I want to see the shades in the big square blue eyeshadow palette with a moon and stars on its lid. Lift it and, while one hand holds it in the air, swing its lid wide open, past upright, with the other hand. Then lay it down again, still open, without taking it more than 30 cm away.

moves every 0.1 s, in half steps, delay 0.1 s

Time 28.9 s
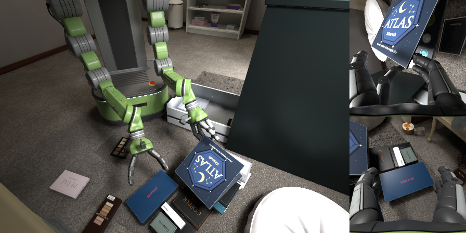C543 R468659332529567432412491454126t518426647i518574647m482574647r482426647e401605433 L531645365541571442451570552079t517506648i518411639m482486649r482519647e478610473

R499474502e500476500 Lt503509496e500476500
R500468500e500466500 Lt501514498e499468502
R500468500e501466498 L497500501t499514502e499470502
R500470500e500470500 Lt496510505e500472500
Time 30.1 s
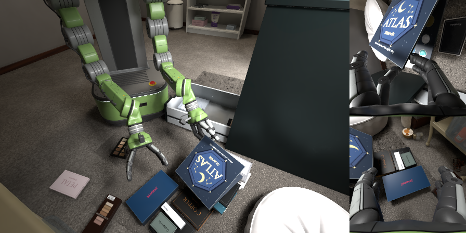C543 R468650332529567432412491454126t518426647i518574647m482574647r482426647e401596433 L531645365541571442451570551072t520499644i518411639m482486649r482519647e478602474

R502498507500498500500 Lt501509495
R516504536500494500500 Lt497517501
R532512564502488501500 Lt493520507
R549518572502486501500 L499498502t492511508
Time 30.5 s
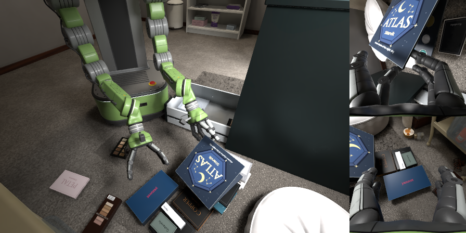C543 R470650335530567432413491452126t518426647i518574647m482574647r482426647e400597434 L531645365541571442451570551085t523512640i518411639m482486649r482519647e478602473

R560516565500486500500 Lt491491504
R568516557500484500500 Lt491488503
R574514552499484497500 Lt500483499
R578512545499484497500 Lt508483496
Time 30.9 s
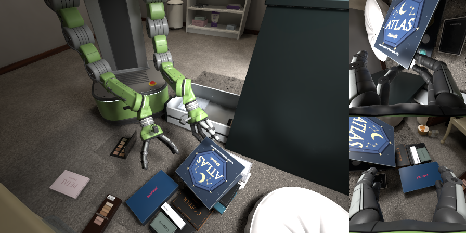C543 R484654350537568436419490442126t518426647i518574647m482574647r482426647e403597438 L531646365541571442451570551088t511514649i518411639m482486649r482519647e478602474

R579512537495484496500 Lt510484492
R581510517490486493500 Lt509493492
R575510496487490490500 Lt506506494
R555502477489494488500 Lt503514499
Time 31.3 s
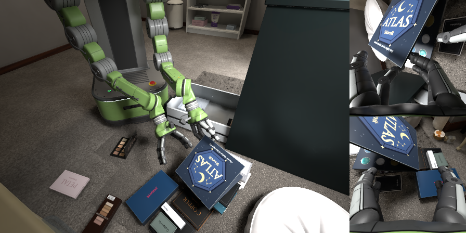C543 R500657355545563437424489435126t518426647i518574647m482574647r482426647e413594435 L531645365541571442451570551072t522498641i518411639m482486649r482519647e478602474

R536500473492496491500 Lt498522505
R521498473494498494500 Lt492528509
R515494478493500496500 Lt492517508
R509488486494500494500 Lt490499505
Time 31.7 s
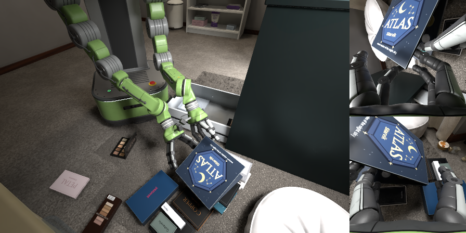C543 R508657350550556434425489434126t518426647i518574647m482574647r482426647e419589430 L531645365541571442451570551100t519527647i518411639m482486649r482519647e478602474

R504484493492500493500 L503500503t496486501
R501490498494500494500 L514508515t502485498
L527518529t505490497
L527516540499506497500t504495497
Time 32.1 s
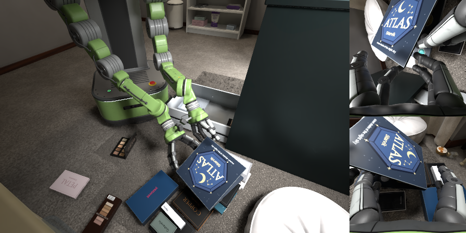C543 R509655349552551432425489435126t518426646i518574647m482574647r482426647e419589431 L533647367540571442451570552088t516515649i518411639m482486649r482519647e478602475

L517508545497512495500
L501508544497520491500t501499499
L487510536495526488500
L477512526496528486500
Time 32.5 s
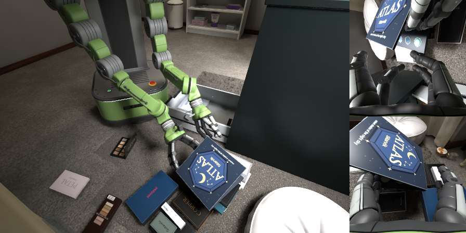C543 R509655348552551432425489435126t518426646i518574647m482574647r482426647e419589431 L536649375538569438458573554085t518512646i518411639m482486649r482519647e476603482

L476510518495526488500
L484504510498516493500
hold
L500498500
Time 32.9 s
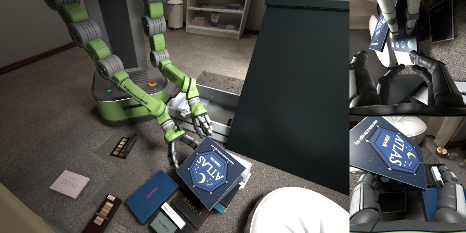C543 R509655348552551432425489435126t518426646i518574647m482574647r482426647e419589431 L531651379531564430473577559085t519512646i518411639m482486649r482519647e472603488

hold
Rt500501500 Lt500514500i500507504m500491498r500509500
Lt500516500i500512506
Li500516507m500492498r500507500
Li500520508m500491499
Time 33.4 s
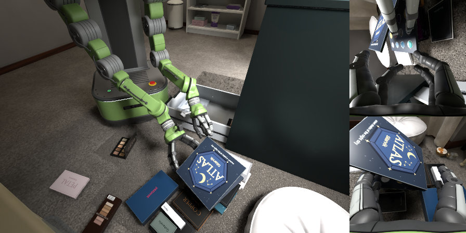C543 R509655348552551432425489435126t518427646i518574647m482574647r482426647e419589431 L531651379531564430473576559090t519525646i518419643m482480647r482526647e472603488

Li500521507
Rt501500501 Li500521505
Li500521504
Li500521503
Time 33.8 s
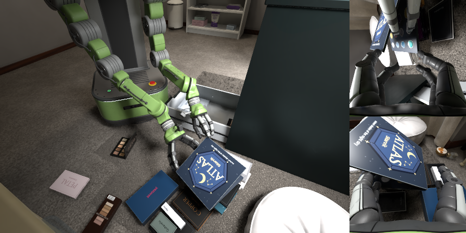C543 R509655349552551432425489435126t518426647i518574647m482574647r482426647e419589431 L531651378532564430473577558073t519528646i518438650m482472647r482528647e472603488

Rt501500500 Li500521502
Li500521501
Li500510499
Li500504498
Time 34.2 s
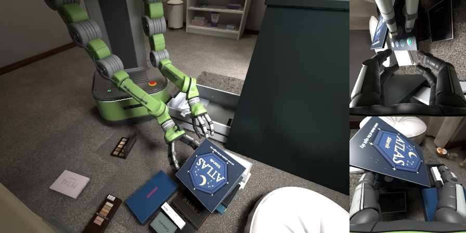C543 R509655348552551432425489435126t519426647i518574647m482574647r482426647e419589431 L531651379531564430473576559049t519528646i518463653m482472647r482528647e472603488

Rt500500499
R498500499 L499502497i500501498
R497500495 L493520489499500497500i500503498
R497502491 L486540483497500497500i500504497
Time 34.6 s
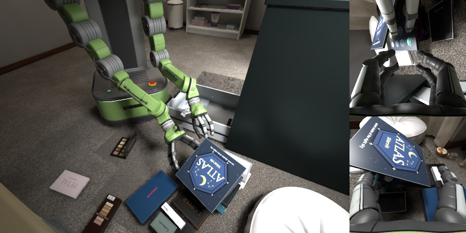C543 R509655348552551432425489435126t519426646i518574647m482574647r482426647e419589430 L531652378532564430473577558046t519528646i518466650m482472647r482528647e473603488

R497504489 L483550480494500498500i500505497
R497504489 L485550481492500498500i500504498
R497502489 L488552479491500495500
R497502489t500501501 L493548475491502495500
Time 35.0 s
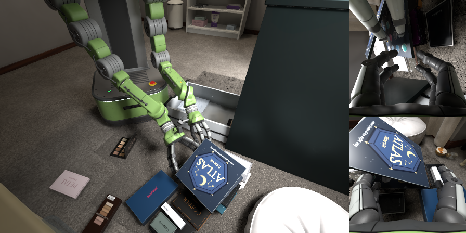C543 R509656346552551432425489435126t519425646i518574647m482574647r482426647e421588428 L528662374533561428474579555040t519528646i518471647m482472647r482528647e474604485

L502534465489502495500
L513520458487500494500
L517508459491500495500
L516500463494500498500
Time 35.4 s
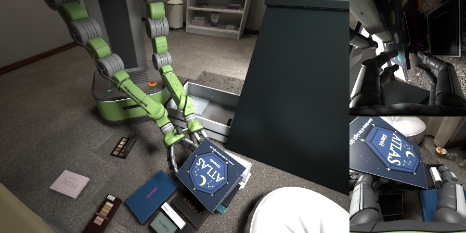C543 R508656345552551432425489435126t519426646i518574647m482574647r482426647e421587427 L530669366535554423478584549040t519528646i518472647m482472647r482528647e478604477

L513496473496500499500
Rt499501501 L508496481
hold
hold
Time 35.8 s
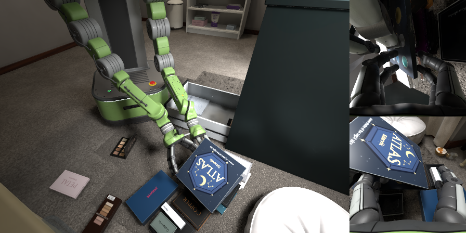C543 R508656345552551432425489435126t518426647i518574647m482574647r482426647e421587427 L532669361535552422479586547040t519528646i518472647m482472647r482528647e480603473

Rt500501500
L500498500
R498498499
Rt501500500
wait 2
Lt500489500i500510500m500512500r500488500
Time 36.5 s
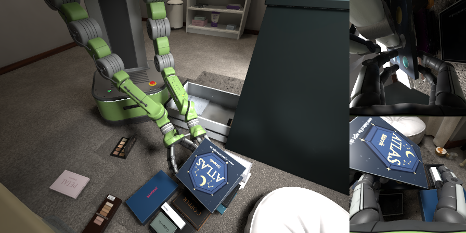C543 R508656345552551432425489435126t518426647i518574647m482574647r482426647e421587427 L532669361535552422478586547040t519528646i518472647m482472647r482528647e480603473

Lt500476496i500517496m500518495r500482495
Lt500469486i500519494m500519494r500481494
Lt500468480i500518493m500518493r500482493
Lt500469475i500518492m500518492r500483491
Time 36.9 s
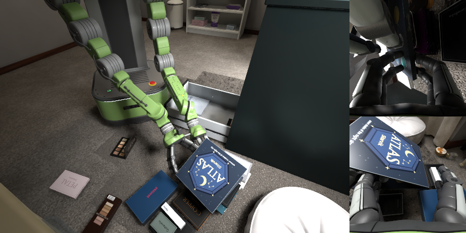C543 R508656345552551432425489435126t519426647i518574647m482574647r482426647e421587427 L532669361535552422479586547011t519510643i518483645m482484644r482512643e480603473

L499500502500500500500t499470475i500518492m500518492r500483491
Lt499470475r500483491
Lt499471474r500483491
Lt500472474r500483490
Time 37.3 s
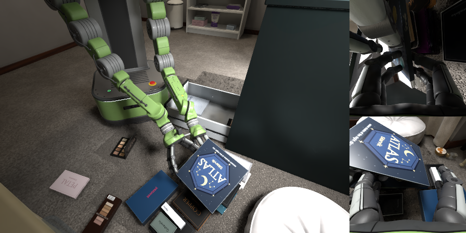C543 R508656345552551432425489435126t519426647i518574647m482574647r482426647e421587427 L532668361536549421480587545010t518505640i518480644m482481644r482507641e480603473

Li500522493m500521492r500484491
Rt500500499
R498498499
hold
hold
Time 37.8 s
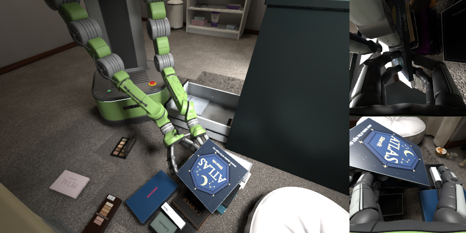C543 R508656345552551432425489435126t519426646i518574647m482574647r482426647e421587427 L532668361536549421480587545010t518505640i518479644m482480644r482506641e480603473

R495490494r500501500 L498498499
R493482489t500500501 L498492499
R495474488 L500486500503500503500
R502470488499500502500 L500480500502500501500
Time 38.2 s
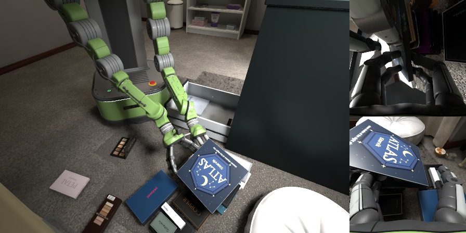C543 R507654343552551432425489435126t519425646i518574647m482574647r482426647e419588428 L532667360536549421480587545009t518504639i518479644m482480644r482506641e479603473

R507462485 L501470498500500500500
R510456480 L502462494498502499500
R513452477 L506456494496502499500
R517448472502500501500 L509450490494500498500
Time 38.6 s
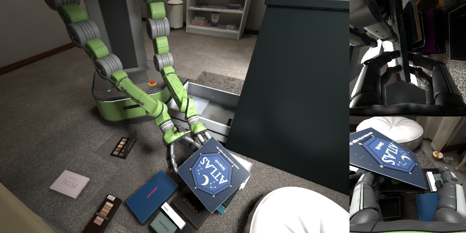C543 R509647340552551432425488435126t518426647i518574647m482574647r482427647e420586426 L533660360537546419481589542008t518501636i518477645m482480644r482504640e478604476

R520446464t500501500 L511444485490500497500
R523444459 L514440481489500495500
R528446458499502502500 L519438479489500495500t500480479
R526446462 L520434477487500496500t500481479i500526491
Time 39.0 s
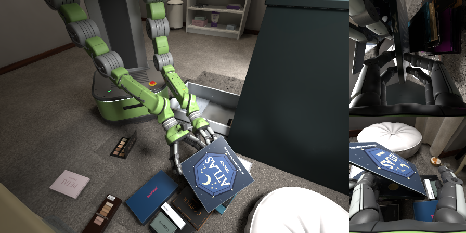C543 R513636332551552432425489435126t518426646i518574647m482574647r482427647e425579421 L536649357538539416484592536004t518496632i518476646m482480645r482502638e479603475

R517440478501500503500e515476484 L510432487483500501500t500481479i500527491m500523490r500491496
R508430496e497500503 L501432498479500506500
R501422509501500503500r500499500e490510513 L494430506476500509500t500485482i500527490m500525488r500493498
R500420513 L494428506474498511500t500487485i500526490
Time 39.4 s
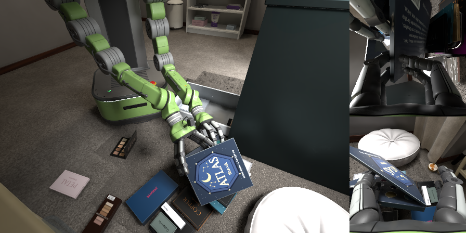C543 R516623329550553432425487435126t518426646i518574647m482574647r482427647e426577420 L537636355537530412482595524000t518490625i518475647m482477647r482500636e478603477

R498424512 L492432506474498511500
R498430512 L490436505476498511500
R498442512 L490448505479498508500
R497454510499500502500 L492460504484498505500
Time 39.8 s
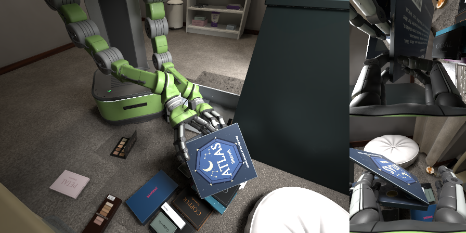C543 R516608331550554432425487435126t518426646i518574647m482574647r482426647e425577422 L536623356537518409474596509000t517489623i518475647m482476646r482500636e476604481

R498476506 L496476501489498503500
hold
hold
R498498499
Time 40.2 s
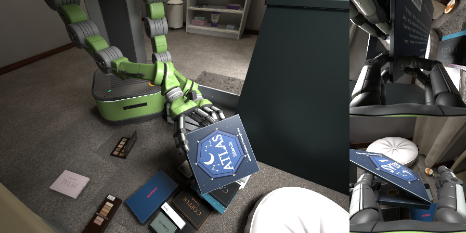C543 R516604332550554432426486435126t518426646i518574647m482574647r482426647e425577422 L536619356538514408472596503000t517489623i518475647m482476646r482500636e476604482

hold
L497494501496500501500
Ri500497500
Ri500483505
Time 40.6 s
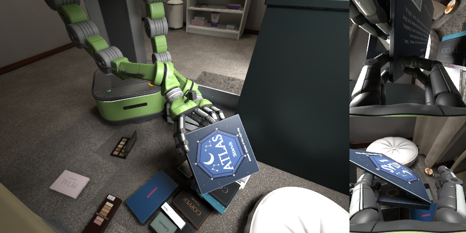C543 R516604332550554432426486435126t518426646i518573647m482574647r482426647e425577422 L536619356538513408472596503000t517489623i518475647m482476646r482500636e476604482

Ri500479506r500501500
Ri500479504 L496496499
Ri500479503
Ri500479501r500499500
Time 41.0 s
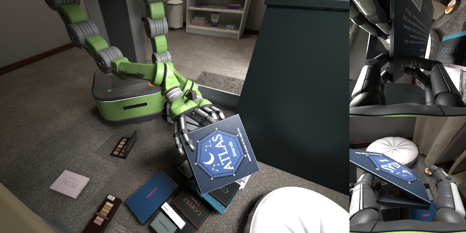C543 R516604332549554432425486435106t518426646i518548652m482574647r482427647e425577422 L535619356538513408472596502000t517489623i518475647m482476646r482500636e476604482

Ri500479500
Ri500479498
Ri500479497
Ri500480496r500501500
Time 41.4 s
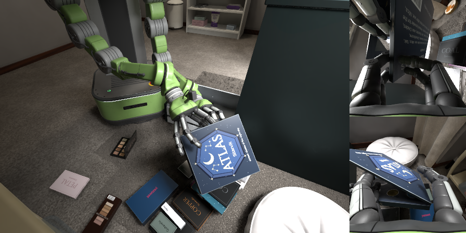C543 R516604332549554432425486435083t518426646i518526652m482574647r482425647e425577422 L535619356538513408472596502000t517489623i518475647m482476646r482500636e476604482

Ri500485495
Ri500490496
hold
R499488489501502498500
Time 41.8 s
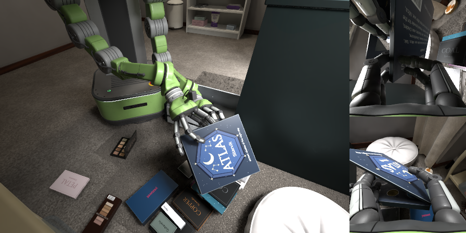C543 R516604332549554432425486435065t518426646i518507647m482574647r482427647e425577422 L535619356538513408472596503000t517489623i518475647m482476646r482500636e476604482

R501470469501504496500
R498456451502506494500i500499499
R492456445503506490500
R488466457503506490500
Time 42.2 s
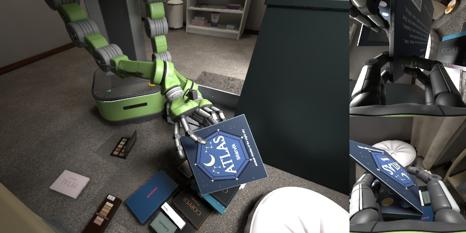C543 R516599325549553431423489437064t518426646i518506646m482574647r482427647e427573419 L536619356538513408472596503000t517489623i518475647m482476646r482500636e476604482

R491482476
hold
hold
R488488479500504494500 L500496500
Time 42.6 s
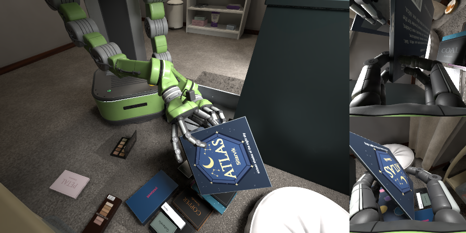C543 R515596320549553431422492438063t518426646i518506646m482574647r482427647e427570415 L536620356538514408472596503000t517489623i518475647m482476646r482500636e476604482

R473480458501510490500
R462478448503514484500
R454484452503516482500
R447492456504516480500 L496494501
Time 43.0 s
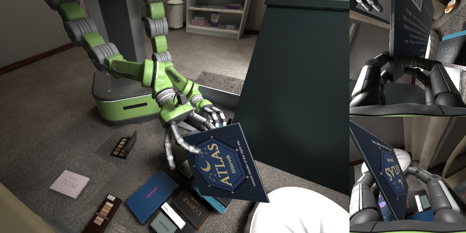C543 R508592311548549427416501445063t518426646i518506646m482574647r482427647e424570412 L536620356538514408472596503000t517490623i518475647m482476646r482500636e476604481

R443496461505518478500
R441504469505518476500
R437508474506520475500
R436518482506520475500
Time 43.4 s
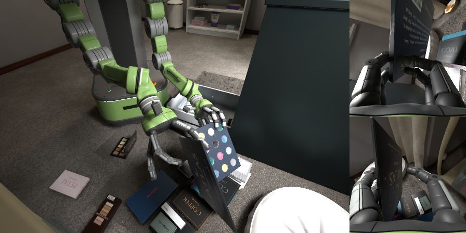C543 R497593305546545424412515455063t518426647i518506646m482574647r482426647e420573411 L536620356538514408472596503000t517490623i518475647m482476646r482500636e476604482

R441520488505520476500
R449522495505518478500
R461518498504516480500
R472516502502512486500
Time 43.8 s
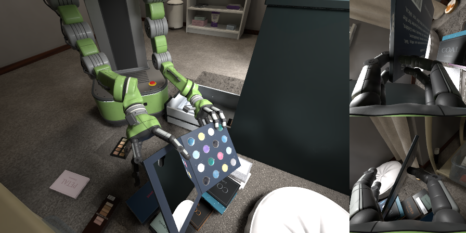C543 R485598302543540419411533469063t518426647i518506646m482574647r482426647e412581414 L536620356538513408472596503000t517490623i518475647m482476646r482500636e476604482

R481508500501508490500
R489504501
hold
hold
